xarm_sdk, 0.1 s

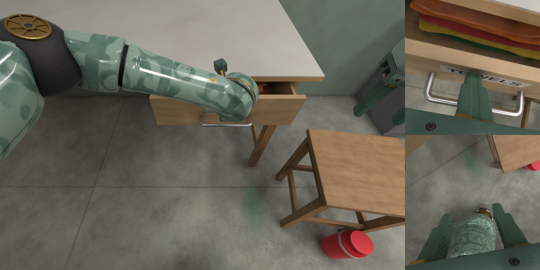R 456 -312 921, 9 0 -100, -29 -96 -2, 53. L 632 -61 756, 64 0 -77, 0 -100 0, 0. Base. Head 0 54. Camera 237 0 1159, 58 0 -81, 0 -100 0
right.set_servo_cartesian([455.8, -311.5, 920.6, -178.6, -5.2, -17.0])
right.set_gripper_position(407)
left.set_servo_cartesian([632.4, -60.9, 756.0, 179.9, -40.1, 0.0])
left.set_gripper_position(0)
base.move(0.0, 0.0, 0.0)
head.move(-0.1, 54.3)

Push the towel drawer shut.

right.set_servo_cartesian([455.9, -311.7, 920.8, -178.6, -5.2, -17.0])
left.set_servo_cartesian([654.9, -61.0, 756.2, 179.9, -40.3, 0.1])
base.move(-0.2, 0.0, 0.0)
head.move(-0.1, 54.4)
